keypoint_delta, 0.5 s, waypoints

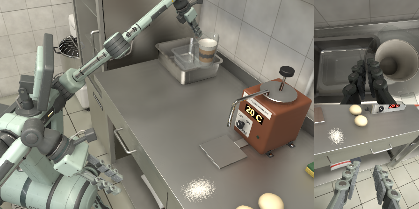R -92 666 507, 71 70 -2, -4 1 -100, 28. L 217 648 1381, 50 82 27, 56 -7 -83, 5. Camera 918, 2 62 78, 100 -3 0

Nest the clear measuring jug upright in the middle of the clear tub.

R500500500499500500499499500 L453508676505499487515499482
